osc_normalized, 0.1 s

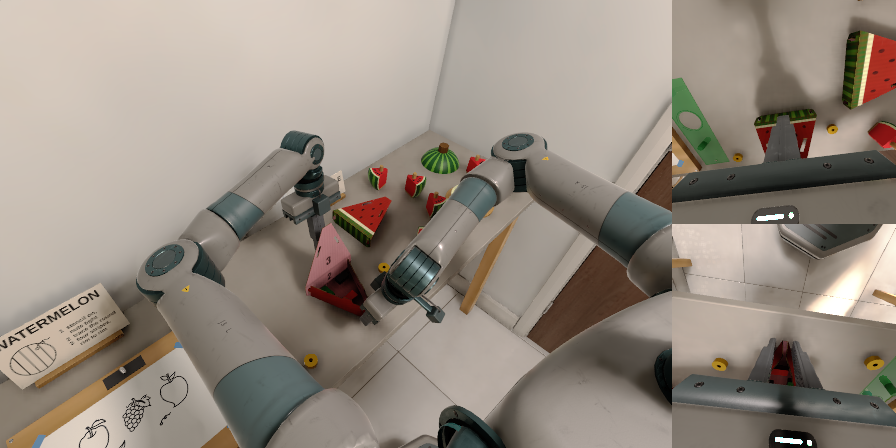R 460 23 16, 30 9 -95, -30 95 0, 30. L 630 77 107, -17 -5 -98, 30 -96 0, 0. Base. Camera 79 299 798, 63 -30 -72, -42 -91 1

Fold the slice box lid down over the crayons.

[-0.002, 0.000, 0.003, 0.013, -0.046, 0.001, 0.53, 0.000, 0.000, 0.000, 0.000, 0.000, 0.000, 1.00, 0.000, 0.000, 0.000]
